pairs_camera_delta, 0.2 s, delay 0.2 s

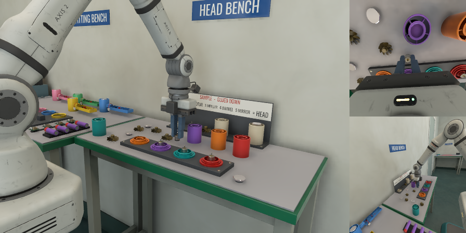R 9 57 908, -3 97 24, 79 17 -59, 16. Camera 315, 2 -97 -24

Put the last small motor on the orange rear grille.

position x=-85 y=-25 z=-11 grip=-15
